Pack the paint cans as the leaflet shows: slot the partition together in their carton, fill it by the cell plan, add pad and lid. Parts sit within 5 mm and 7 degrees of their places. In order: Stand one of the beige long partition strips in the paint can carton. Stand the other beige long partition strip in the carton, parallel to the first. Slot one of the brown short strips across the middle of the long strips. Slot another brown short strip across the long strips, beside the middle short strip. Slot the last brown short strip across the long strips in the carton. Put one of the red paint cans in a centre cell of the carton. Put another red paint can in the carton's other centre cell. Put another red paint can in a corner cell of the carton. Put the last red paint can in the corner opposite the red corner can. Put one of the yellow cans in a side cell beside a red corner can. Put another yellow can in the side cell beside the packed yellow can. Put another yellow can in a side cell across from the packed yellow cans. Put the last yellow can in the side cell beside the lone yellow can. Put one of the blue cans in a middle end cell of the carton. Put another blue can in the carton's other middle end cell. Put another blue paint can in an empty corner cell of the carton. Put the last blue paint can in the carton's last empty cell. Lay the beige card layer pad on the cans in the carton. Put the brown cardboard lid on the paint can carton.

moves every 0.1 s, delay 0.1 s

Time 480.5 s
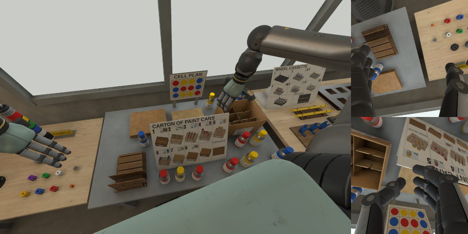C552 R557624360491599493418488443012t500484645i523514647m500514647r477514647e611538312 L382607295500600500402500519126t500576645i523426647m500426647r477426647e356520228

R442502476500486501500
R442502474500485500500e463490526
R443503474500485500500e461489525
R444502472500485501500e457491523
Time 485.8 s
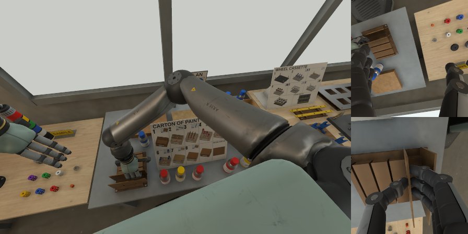C552 R444678298502599489516489402000t500491644i523507646m500507647r477508646e501564325 L382607295500600500402500519126t500576645i523426647m500426647r477426647e357520228

hold
Rt500507497
hold
R501497499
R501484499
R501468500
R502453501500503501500
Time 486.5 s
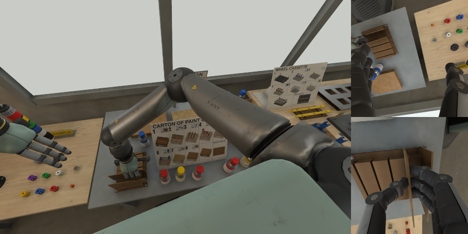C552 R444673298502599489516489402000t500491644i523507646m500507646r477507646e502562325 L382607295500600500402500519126t500576645i523426647m500426647r477426647e357520228

R503442501500506500500e510463509
R505437503500508500500
R506437504500509500500
R509438508500510500500
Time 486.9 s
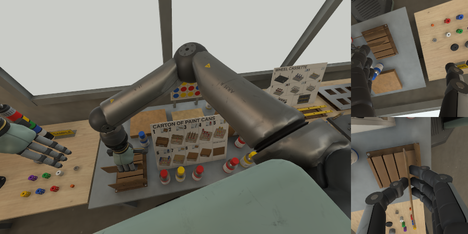C552 R445649299500599490507490401000t500491644i523507646m500507646r477508646e507548329 L382607295500600500402500519126t500576645i523426647m500426647r477426647e357521228

R511437512500510499500e521461504
R516440516500510499500e526452501
R520443519500511500500e531453499
R525446526500512500500e538454498
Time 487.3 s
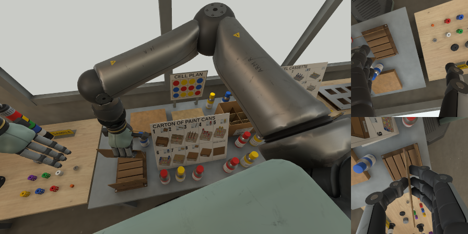C552 R450622305499600490492490401000t500491644i523507646m500507646r477508646e517529331 L382607295500600500402500519126t500576645i523426647m500426647r477426647e357520228

R530453532499513499500e541463498
R535463538499513499500e544476500
R539473542500513500500e544478497
R541483545500513500500e543484497
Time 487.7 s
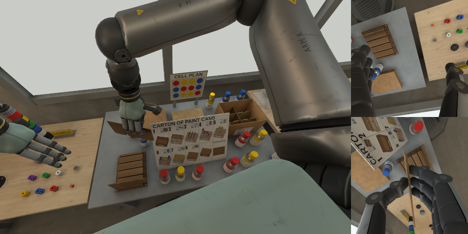C552 R463603320497599490473489404000t500491644i523507646m500507646r477508646e536513331 L382607295500600500402500519126t500576645i523426647m500426647r477426647e357520228

R542491546500514500500e540495500
R542500546500514500500e536505502
R543505548500514499500e533508502
R543511547500514499500e529511503
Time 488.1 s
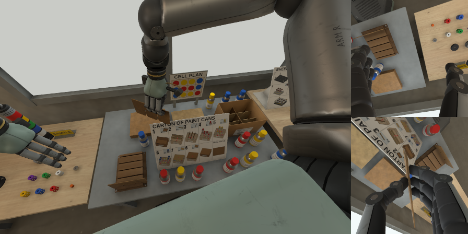C552 R481601340495599490453489412000t500491644i523507646m500507646r477508646e554510330 L382607295500600500402500519126t500576645i523426647m500426647r477426647e356520228

R542514546501514500500e526513503
R542515546501514500500e523514502
R542515545501514500500e519514502
R543515544501514500500e516513502
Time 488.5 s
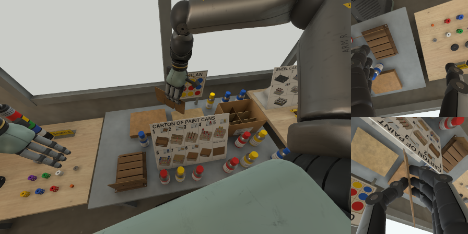C552 R499607360493599491436489424000t500491644i523507646m500507646r477508646e567515330 L382607295500600500402500519126t500576645i523426647m500426647r477426647e356520228

R545515544501515500500e513513502
R547515541500514500500
R549516537500514500500
R554516531501514499500
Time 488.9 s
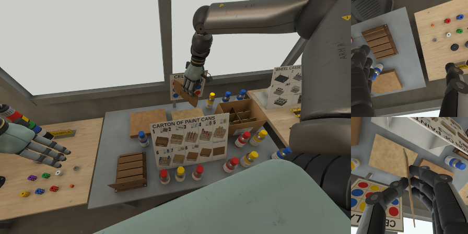C552 R519614378491599493421489439000t500491644i523507646m500507646r477508646e575521331 L382607295500600500402500519126t500576645i523426647m500426647r477426647e356520228

R557515523501513499500
R560515514501512500500
R562514505501512500500
R562513495501512500500
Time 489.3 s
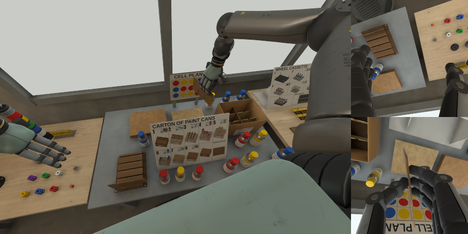C552 R544621387490599495411489456000t500491644i523507646m500507646r477508646e585527328 L382607295500600500402500519126t500576645i523426647m500426647r477426647e356520227

R561511486500512500500
R559510480500511499500
R558510477500510499500e538511472
R557512476500509500500e536512470
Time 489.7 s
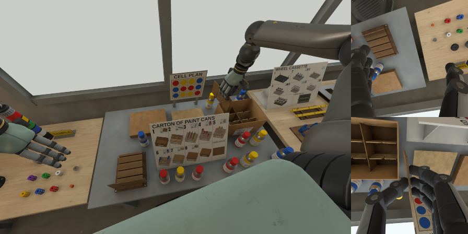C552 R570626381490599497405490472000t500491644i523507646m500507646r477508646e602533319 L382607295500600500402500519126t500576645i523426647m500426647r477426647e356520227

R552515478500508500500e531521473
R537519484500506499500
R521521491500504499500i500496499r500495498
R507513497
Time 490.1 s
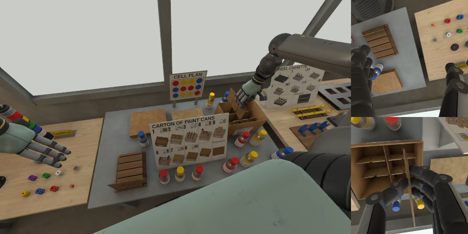C552 R589634373490599498402489482000t500491644i523507646m500507646r477508646e616541307 L382607295500600500402500519126t500576645i523426647m500426647r477426647e355521228

R501504499500501500500
hold
hold
hold
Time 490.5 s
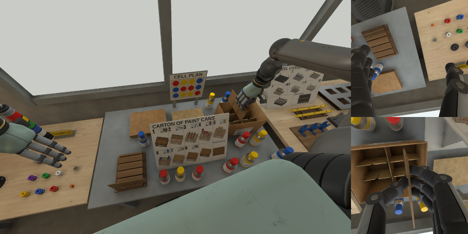C552 R590637372490599498402489483000t500491644i523507647m500507646r477507646e617542306 L382607295500600499402500519126t500576645i523426647m500426647r477426647e356520228

hold
R499499498
R498499498
hold
